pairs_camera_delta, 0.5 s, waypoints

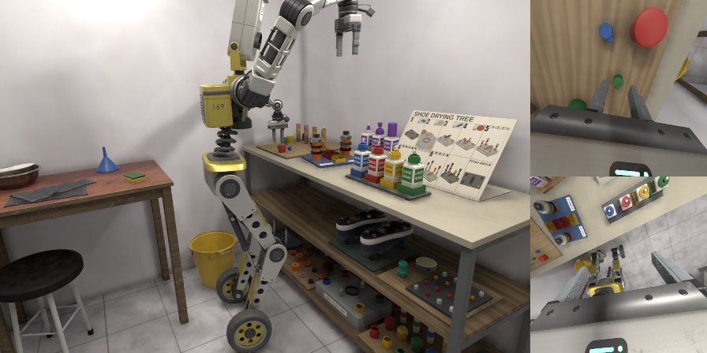R 304 -463 1251, 4 95 30, 26 27 -92, 110. L 79 -215 2001, 4 95 30, -93 15 -35, 36. Base. Camera 1231, -4 -95 -30

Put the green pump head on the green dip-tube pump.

R: position x=+0 y=+0 z=+0 | L: position x=+2 y=+35 z=+11 rotation rx=+0.1 ry=+0.2 rz=+0.1 | base forward=+0 left=+0 turn_left=+0.0
